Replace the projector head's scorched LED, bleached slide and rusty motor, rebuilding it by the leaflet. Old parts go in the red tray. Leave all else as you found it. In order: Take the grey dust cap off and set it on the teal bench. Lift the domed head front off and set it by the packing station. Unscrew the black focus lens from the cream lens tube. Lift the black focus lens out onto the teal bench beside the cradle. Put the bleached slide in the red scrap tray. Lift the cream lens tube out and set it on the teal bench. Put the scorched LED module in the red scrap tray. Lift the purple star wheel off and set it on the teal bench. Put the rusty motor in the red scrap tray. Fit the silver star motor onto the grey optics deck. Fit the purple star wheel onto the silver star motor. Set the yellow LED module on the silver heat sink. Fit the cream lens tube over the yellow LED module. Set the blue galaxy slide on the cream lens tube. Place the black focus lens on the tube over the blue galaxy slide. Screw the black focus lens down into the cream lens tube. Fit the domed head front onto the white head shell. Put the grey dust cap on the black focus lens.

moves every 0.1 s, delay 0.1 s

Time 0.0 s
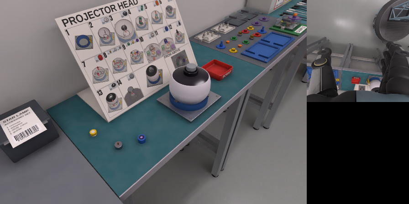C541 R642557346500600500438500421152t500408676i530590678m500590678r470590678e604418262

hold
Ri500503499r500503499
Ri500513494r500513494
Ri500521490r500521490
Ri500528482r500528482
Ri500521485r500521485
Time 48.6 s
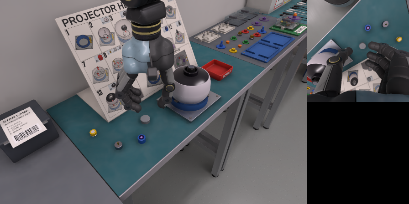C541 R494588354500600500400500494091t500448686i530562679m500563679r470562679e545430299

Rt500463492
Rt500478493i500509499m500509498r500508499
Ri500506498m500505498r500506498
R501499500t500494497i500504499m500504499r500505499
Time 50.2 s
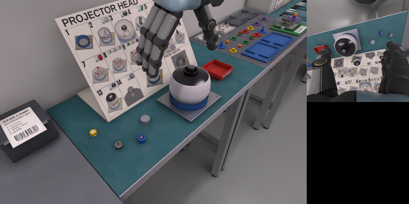C541 R517560365500600500415500447152t500407676i530590678m500590678r470591678e566421286

R519528533500486500500
R510531525500488499500
R504526514501491499500
R500518507501494500500
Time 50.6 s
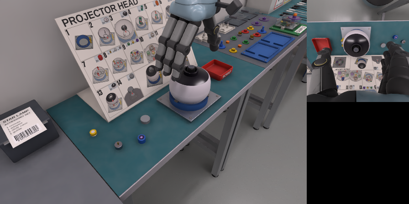C541 R523571376500600499426500433152t500407676i530590678m500590678r470591678e570429299

R500509501
hold
hold
R499499499
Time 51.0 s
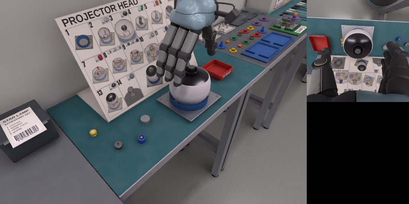C541 R523573377500600500427500431152t500407676i530590678m500590678r470591678e570430301

hold
hold
R500505500t500503500i500497500m500497500r500496500
R500512500t500507500i500493500m500493500r500493500
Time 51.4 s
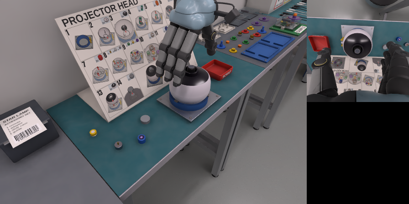C541 R522574377500600500427500431152t500408676i530590678m500590678r470590678e570430301

R500520500t500510500i500490500m500490500r500490500
R500524500t500510500i500490500m500490500r500490500
R499524500t500506502i500498501m500498501r500498501
R499523500t500497499i500501499m500501499r500501499
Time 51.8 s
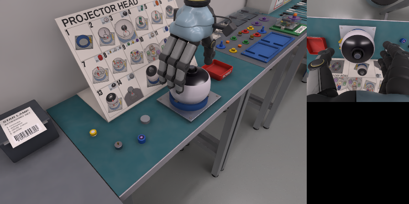C541 R522583377500600500427500431137t500419677i530579679m500579679r470579679e569434306

R500518500t500499499i500499499m500499499r500499499
R501511500t500501499
R500505499t500504500i500496500m500496500r500496500
Rt500505500i500495500m500495500r500495500
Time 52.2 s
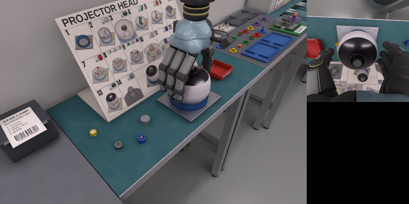C541 R522588377500600500427500431136t500419676i530578678m500577678r470577678e568437309

Ri500495500m500495500r500495500
Rt500503499i500495500m500495500r500495500
Rt500503499i500495500m500495500r500495500
Ri500495500m500495500r500495500
Rt500503500i500495500m500495500r500495500
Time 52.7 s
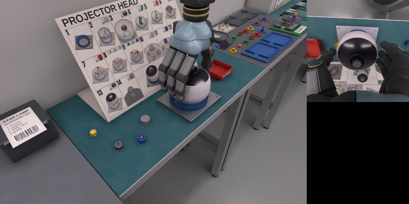C541 R522588377500600500427500431124t500423676i530571678m500571678r470571678e568437309

Rt500504500i500495500m500495500r500495500
Rt500505500i500494500m500499500r500494500
Rt500505500i500494500r500494500
Rt500500501i500494500r500494500
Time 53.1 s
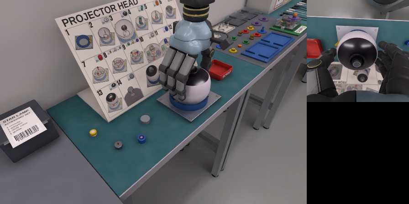C541 R522588377500600500427500431118t500427676i530565678m500568678r470565678e568437309

Rt500499500i500494500r500494500
Ri500494500r500494500
Rt500505500i500498500m500498500r500498500
Rt500518501i500493500m500492501r500493500
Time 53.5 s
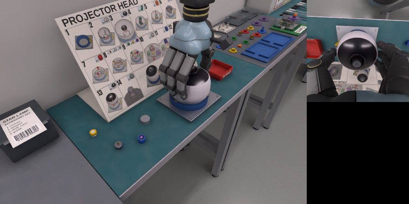C541 R522588376500600500427500431119t500426676i530560678m500569678r470560678e568437309

Rt500530500i500487500m500486501r500487500
Rt500535499i500483500m500482501r500483500
hold
R500499500t500535499i500480500m500479501r500480500
R500496500
R500492500
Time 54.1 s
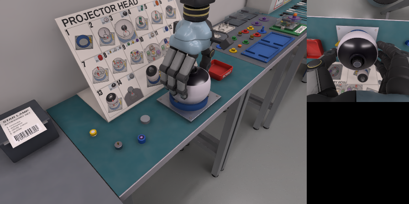C541 R522588377500600500427500431114t500430676i530559678m500567678r470559678e568437309

R500487500
R500483500
R500486499
R500491500
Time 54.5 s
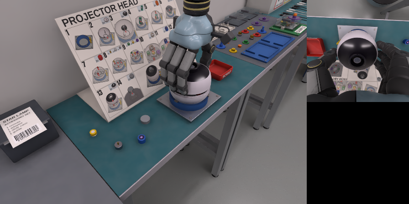C541 R522584376500600500427500431114t500429676i530559678m500567678r470559678e569434306

hold
R500497500
hold
hold
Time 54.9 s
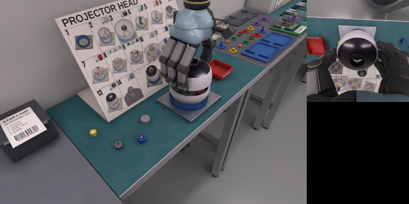C541 R522582377500600500427500431114t500429676i530559678m500567678r470559678e569434305

R500496500
R500491500
R500486500
R500484499
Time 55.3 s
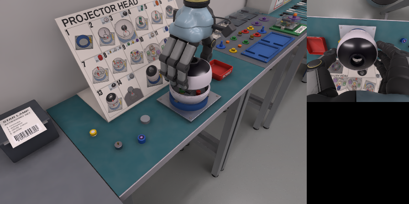C541 R522579377500600500427500431114t500429676i530559678m500567678r470559678e569432303

R500479500
R498475499
R492476495
R483482489
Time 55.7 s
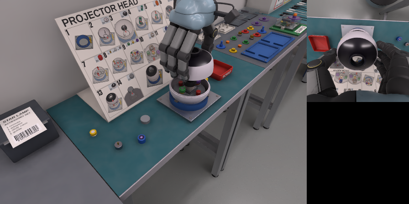C541 R522571376500600500427500431114t500429676i530559678m500567678r470559678e569428298

R470492481
R459501474
R453509471500501499500e479499499
R453513470e477501502
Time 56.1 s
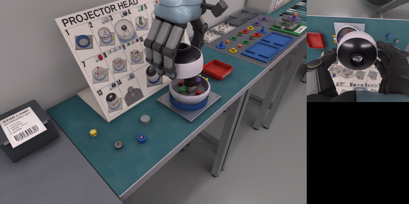C541 R509568368500600500427500431114t500429676i530559678m500567678r470559678e562426295

R453516471
R453517470500501501500
R454518470
R455518471
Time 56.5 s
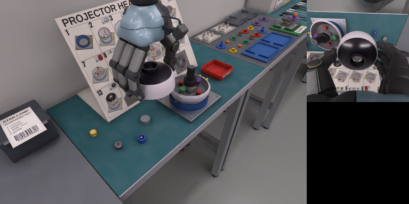C541 R490575355500600500426501433114t500429676i530559678m500567678r470559678e551428297

R455519471500501500500
R454521471
R454521472
R455521472500501501500
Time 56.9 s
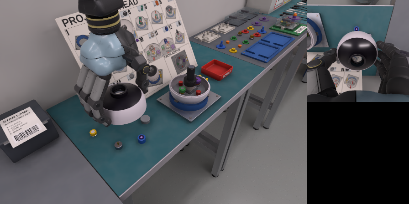C541 R471583343501600500425501434114t500429676i530559678m500567678r470559678e537432299

R456522472
R456523472
R458523474
R464522477500501500500
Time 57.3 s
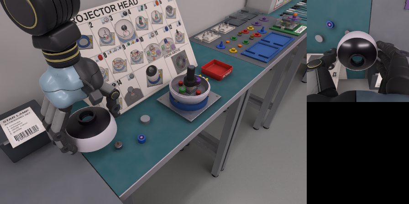C541 R453593331501600500425501434114t500429676i530559678m500567678r470559678e522438300

R475517484
R485513490
R494506497
R498502499500500501500
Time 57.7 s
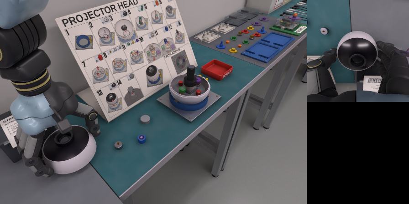C541 R444600325501600500424501435114t500429676i530559678m500567678r470559678e514442300

hold
hold
R501504500
R500509500499500501500
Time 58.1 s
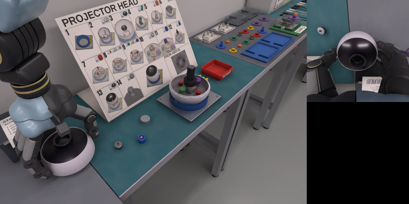C541 R443600325500600500424500435114t500429676i530559678m500567678r470559678e514442301

R500511500
R500508500t500528500i500486499m500486500r500486499
Rt500509501i500495500m500495500r500495500
Rt500499500i500501500m500501500r500501500
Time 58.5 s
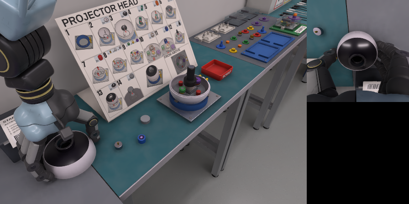C541 R443603325499600499424499435114t500429676i530559678m500567678r470559678e513444302

R500501500
Rt500499500i500501500m500501500r500501500
Ri500501500m500501500r500501500
Rt500498500i500503500m500503500r500503500
Rt500496500i500510500m500507500r500510500
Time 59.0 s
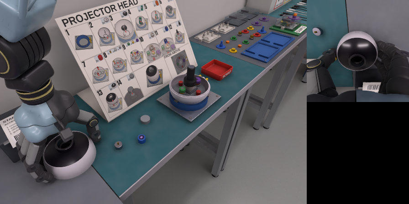C541 R443604325499600499424499435120t500426675i530561678m500569678r470561678e513444302

Rt500493500i500514500m500510500r500514500
Ri500514500m500511500r500514500
Rt500497501i500508500m500506500r500508500
Rm500502500
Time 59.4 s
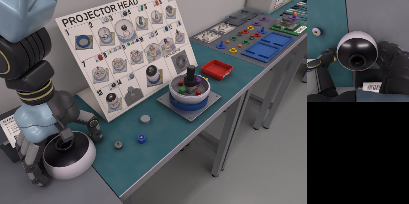C541 R443604325499600499424499435138t500420676i530576678m500581678r470576678e513444302

Rm500498500
Rm500497500
Rm500497500
Rm500498500
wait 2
Ri500503499r500503499
Rt500496500i500512497m500504500r500512497
Rt500492500i500533489m500509500r500533489
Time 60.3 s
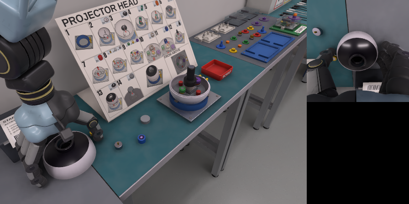C541 R443604325499600499424499435134t500420676i530578678m500577678r470578678e513444302

Rt500489500i500536486m500512500r500536486
Rt500490500i500535482m500509500r500535482
Ri500520487r500520487
Rt500498500i500511492r500511492
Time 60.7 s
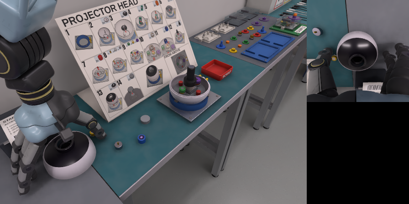C541 R443604325499600499424499435152t500409676i530614665m500589678r470614665e513444302

hold
hold
R500493500
R500484500
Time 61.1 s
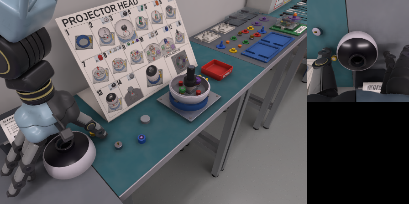C541 R443603325499600499424499435152t500408676i530625657m500590678r470625657e513444302

R500471500
R501463500t500501500m500498500
R505464501t500505500m500495500
R509470502500501500500t500508500m500492500e519484491
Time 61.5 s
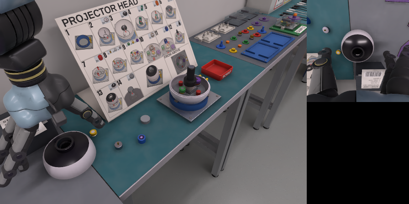C541 R444590325499600500424499435152t500409677i530625657m500588678r470625657e520436297

R512480504500506499500t500510500m500490500e516488493
R514486505500514499500t500510499m500489500e510490491
R520489506500528500500t500509499m500489500
R526487509500541500500t500507499m500489499
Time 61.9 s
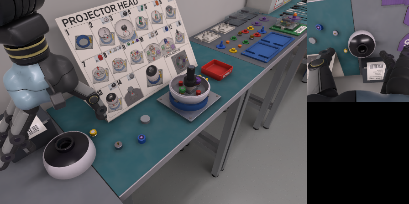C541 R450583327499600500412499452130t500421676i530625657m500575679r470625657e525431293

R533486512500551500500t500506499m500489499
R535487514500555500500t500506500m500489500
R537489515500556500500t500507500m500489500
R536490516500556500500t500508500m500489500
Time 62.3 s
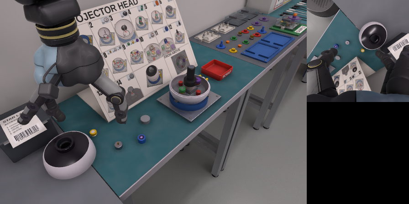C541 R464578333499600500403499526111t500428676i530625657m500562678r470625657e528425284

R536491518500556499500t500509500m500488500
R536491519500556499500t500509500m500488500
R536492519500556500500t500509500m500488495
R536493519500556500500t500509500m500488490
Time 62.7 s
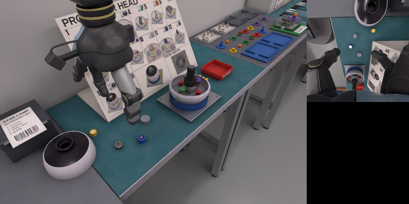C541 R477575340500600500443499582091t500436676i530625657m500550678r470625657e529422279

R535493520500556499500t500510500m500489486
R534494521500556499500t500510500m500490487
R533494522501556499500t500510500m500496493
R534495523501557500500t500510495m500496495e499500501
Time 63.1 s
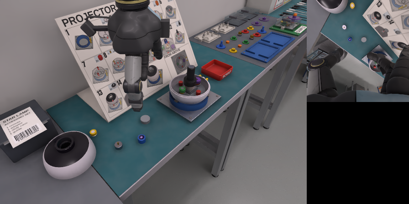C541 R493572350500600500531500595063t500447676i530625657m500534662r470625657e529420276

R533495524500557500500t500511490e498502503
R533496525500556500500t500511485e496504505
R532497526500556499500t500511485
R531498526500556499500t500503492
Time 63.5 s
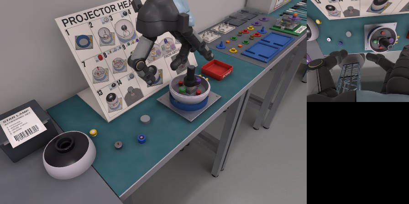C541 R506570360500600500590500543047t500461663i530625657m500532660r470625657e528422278

R531498527501556500500t500501496
R530500527501556500500t500500499
R527502527501553500500t500502499
R523505526500548499500t500502502i500499501m500494498r500499501
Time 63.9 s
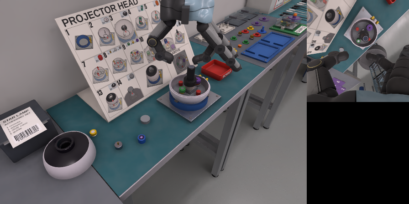C541 R518570371500600500594501466045t500464658i530625657m500532660r470625657e523426283

R516507518500535499500t500499501i500500499m500500501r500500499
R508508509500522499500t500501500i500499500m500497500r500499500
R503505503501510500500i500501499m500503501r500501499
R501502501501504500500i500505496r500505496
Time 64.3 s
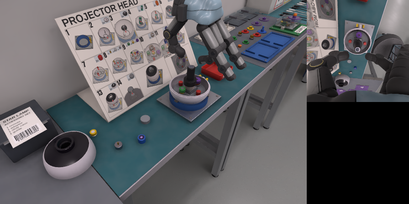C541 R522572377500600500575500434042t500464658i530620661m500530660r470620661e518430287

Ri500505496r500505496
hold
R500501500
R501506500
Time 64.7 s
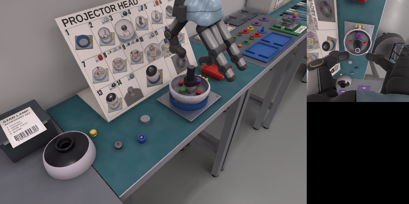C541 R523573377500600500575500433044t500465658i530624658m500532660r470624658e518430287

R501513500
R501522500
R501528500
R500529500
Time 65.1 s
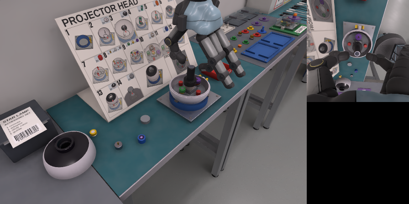C541 R523581377500600500575500433044t500465658i530623658m500532660r470623658e517433291

R499527500e499511516
R500521500
R501514500500501500500t500504500m500499500
R500506500500500500500t500507500m500495500
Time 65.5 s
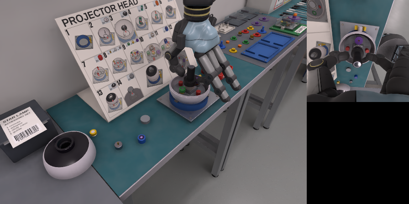C541 R523589377500600500575500433044t500465658i530623658m500532660r470623658e516437296

hold
Rt500505500
R500500500t500499500m500495501
hold
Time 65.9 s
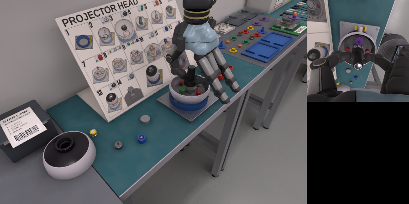C541 R523590377500600500575500433034t500470658i530623658m500527660r470623658e516438297

Rt500499499i500501499m500499499r500501499
Rt500503499i500499501m500497498r500499501
Rt500505498i500495504m500495497r500495504
R500500500500498500500i500491507r500491507
R500500500500488500500t500505498i500491507m500493498r500491507
R500500500500476500500i500492506r500492506
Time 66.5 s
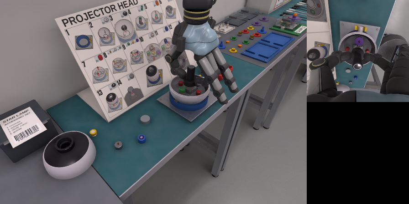C541 R523590377500600500579500438031t500471657i530616664m500525659r470616664e517437297

R501500500500463500500t500505499i500492505r500492505
R501500500500453500500i500492505m500493498r500492505
R501500500500448500500i500492505r500492505
R500500500499447500500i500492505r500492505
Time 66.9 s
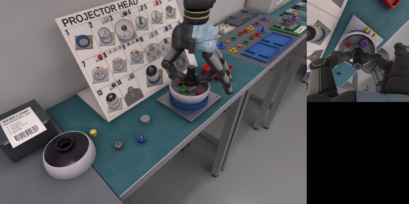C541 R523590377500600501600500495030t500471658i530607670m500525659r470607670e525435298

R500500500499447500500t500505498i500492504r500492504
R500501501500446500500
R500501501500445500500e529498507
R500500500499445500500i500496502r500496502
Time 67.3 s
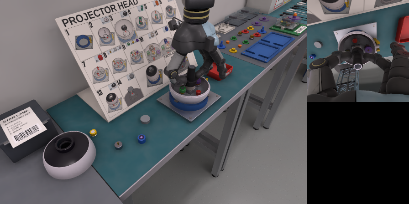C541 R523590377501600501575499567030t500471657i530598675m500525660r470598675e535434301

R500500500499445500500
R499501500499445501500
R499501500499445501500
R500501501500445500500
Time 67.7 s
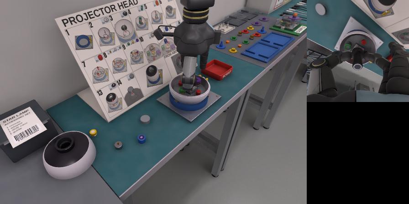C541 R523590377500600500505500600030t500471657i530595676m500525660r470595676e545434304

R500501500500445500500
R499501500500445500500
R500501500499445500500
R500501500499446500500
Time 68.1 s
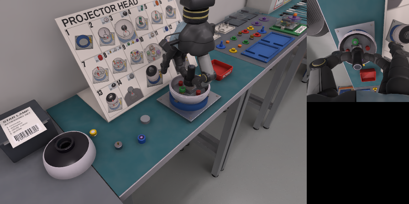C541 R523590377500600501433500574030t500471657i530595676m500525660r470595676e555434306

R500501499499447500500e528506508
R500501499499448500500
R500501499500448500500
R500501500500447500500
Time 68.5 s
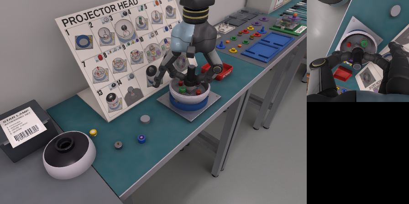C541 R523590377500600500400500507030t500471657i530595676m500525660r470595676e565437309

R500501499499447500500
R500502499499448500500
R500502499499448500500
R500502499499448500500e528513508
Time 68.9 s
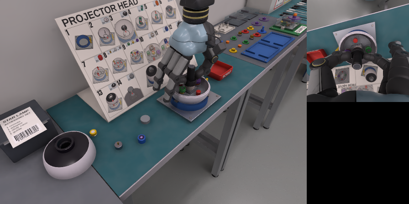C541 R523590377500600500422501437030t500472657i530595676m500525660r470595676e575440311

R500502500499448500500
R501502500500449500500t500503500m500494498
R500502499500450500500t500501500m500498499
R500502499499450500500t500499500m500501500
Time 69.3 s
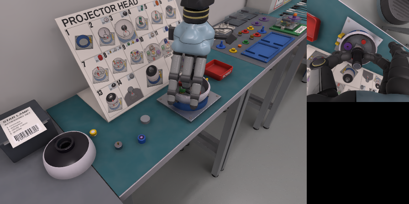C541 R523589377500600501484501401030t500471658i530595676m500525660r470595676e585445314

R501502500499456500500e524516508
R501502499499465500500t500499500m500501500
R500502499500478500500t500498500
Rt500496500m500503500
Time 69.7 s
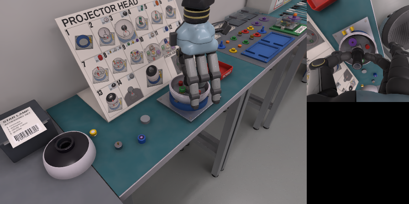C541 R523590377500600500535500406033t500470657i530595676m500527660r470595676e593450316

R499500499500506500500t500496500m500503500
R500499499500520500500t500496500m500503500
R499498500500533500500t500499500i500511494r500511494
R499499500500544500500i500517491r500517491
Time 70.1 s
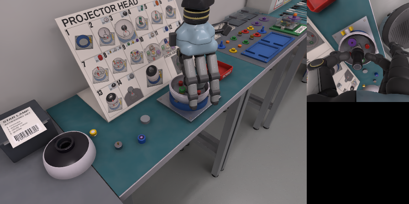C541 R523590377500600501520501402040t500467657i530595676m500530660r470595676e591449316

R499499500500549500500t500501501i500517490r500517490e479487494
R500498500500550500500i500516489r500516489
R500498500500551500500i500511492r500511492
R499498500500552500500i500511491r500511491
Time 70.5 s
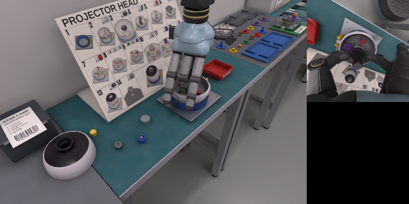C541 R523589377500600500444500417040t500467658i530617663m500530660r470617663e580442312

R499499500501552500500i500507494r500507494
R500499500501552500500
R500499500500552500500
R500499500500552500500i500501499r500501499e478493494
